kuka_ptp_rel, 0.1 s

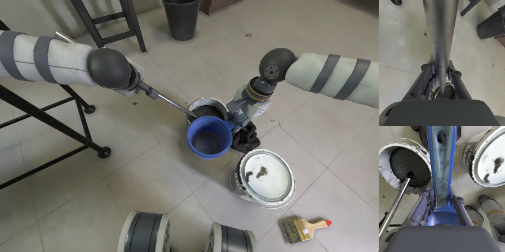R joints 126 32 82 92 -92 -72 112, 504 -106 294, -10 13 -99, -80 -61 0, 27. L joints 136 49 71 123 -141 -82 154, 562 232 376, 58 23 -78, 78 -41 47, 20. Torso joints 32. Camera 243 10 744, 45 7 -89, 15 -99 0

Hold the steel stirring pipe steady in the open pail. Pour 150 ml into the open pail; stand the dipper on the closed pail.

R: PTP_REL {A1 0.02, A2 0.02, A3 -0.01, A4 -0.13, A5 0.07, A6 0.01, A7 -0.16}
R: GRIP(0.0)
L: GRIP(0.0)
